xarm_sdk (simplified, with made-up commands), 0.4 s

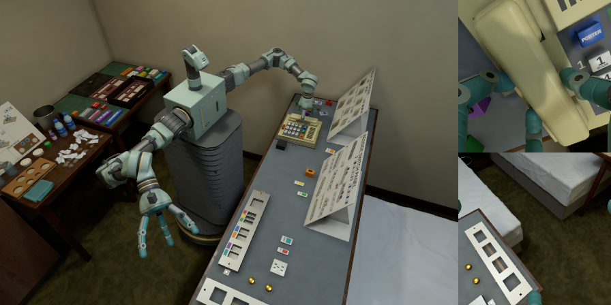R 485 -682 437, 76 -43 -49, -64 -63 -44, 142, tips 0 -82 147, 71 41 147, -71 41 147. L 427 456 56, 0 0 -100, 17 -98 0, 45, tips 0 35 147, 24 -15 145, -24 -15 145. Base. Camera 876 -893 1182, -42 56 -71, 83 56 -6
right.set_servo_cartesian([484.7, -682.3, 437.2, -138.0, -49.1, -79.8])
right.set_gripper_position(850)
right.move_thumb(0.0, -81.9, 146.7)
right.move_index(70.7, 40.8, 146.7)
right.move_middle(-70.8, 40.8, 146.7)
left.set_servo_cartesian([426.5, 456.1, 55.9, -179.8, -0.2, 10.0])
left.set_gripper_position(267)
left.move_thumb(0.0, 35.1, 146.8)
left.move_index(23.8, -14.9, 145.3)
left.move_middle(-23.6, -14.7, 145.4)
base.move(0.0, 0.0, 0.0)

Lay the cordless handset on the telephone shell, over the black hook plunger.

right.set_servo_cartesian([484.7, -682.6, 437.1, -138.0, -49.1, -79.8])
right.move_thumb(0.0, -81.8, 146.7)
right.move_middle(-70.7, 40.8, 146.8)
left.set_servo_cartesian([426.5, 456.2, 55.8, -179.8, -0.2, 10.0])
left.set_gripper_position(338)
left.move_thumb(0.0, 42.1, 146.4)
left.move_index(31.1, -19.3, 145.3)
left.move_middle(-31.5, -19.1, 145.4)
